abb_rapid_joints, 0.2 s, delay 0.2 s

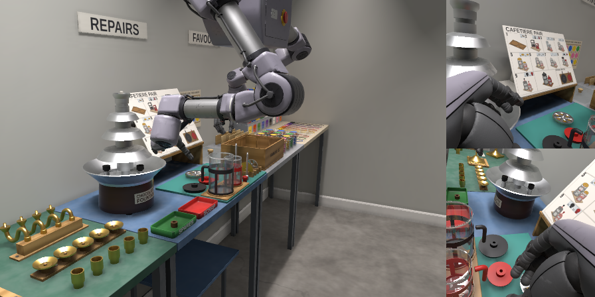R joints -34 68 111 102 -50 -49, 254 -388 223, -29 18 -94, 61 80 -3, 19, tips 15 30 125, 22 64 126, 5 63 125, -11 40 66, -27 38 59. L joints -45 6 131 69 -55 -30, 200 82 241, -6 -73 -68, -92 31 -25, 96, tips 15 11 123, 26 -103 125, 5 -104 125, -16 -104 122, -40 -101 104. Torso joints 647. Base. Camera -425 1047 513, 42 -88 -23, -90 -44 1
T_ROB_R: MoveAbsJ [-34.0,68.1,110.7,101.7,-50.4,-49.0], vmax, fine, tool0;
T_ROB_R: g_MoveTo 18.6;
T_ROB_R: Set_thumb [15.0,30.0,124.6];
T_ROB_R: Set_index [21.9,63.8,125.5];
T_ROB_R: Set_middle [5.0,63.4,125.4];
T_ROB_R: Set_ring [-11.3,40.0,66.1];
T_ROB_R: Set_little [-27.1,37.8,59.2];
T_ROB_L: MoveAbsJ [-45.0,5.7,130.9,68.7,-54.6,-29.8], vmax, fine, tool0;
T_ROB_L: g_MoveTo 96.0;
T_ROB_L: Set_thumb [15.1,10.8,123.4];
T_ROB_L: Set_index [25.6,-102.7,125.4];
T_ROB_L: Set_middle [5.0,-104.2,125.3];
T_ROB_L: Set_ring [-15.9,-104.2,121.7];
T_ROB_L: Set_little [-39.6,-101.3,103.5];
Set_torso [647.3];
Set_base [0.0,0.0,0.0];

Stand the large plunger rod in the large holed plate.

T_ROB_R: MoveAbsJ [-43.3,73.2,112.9,109.3,-44.9,-85.9], vmax, fine, tool0;
T_ROB_R: g_MoveTo 19.8;
T_ROB_R: Set_thumb [15.1,30.4,124.5];
T_ROB_R: Set_index [21.9,64.3,125.5];
T_ROB_R: Set_middle [5.0,63.9,125.4];
T_ROB_R: Set_ring [-11.4,40.0,65.5];
T_ROB_R: Set_little [-27.2,37.9,59.1];
T_ROB_L: MoveAbsJ [-45.0,5.7,131.0,68.7,-54.6,-29.8], vmax, fine, tool0;
T_ROB_L: Set_thumb [15.2,10.9,124.1];
T_ROB_L: Set_index [25.8,-104.4,125.5];
T_ROB_L: Set_middle [5.0,-104.4,125.3];
T_ROB_L: Set_ring [-16.0,-104.3,121.7];
T_ROB_L: Set_little [-39.4,-101.6,103.9];
Set_base [0.0,0.1,0.0];
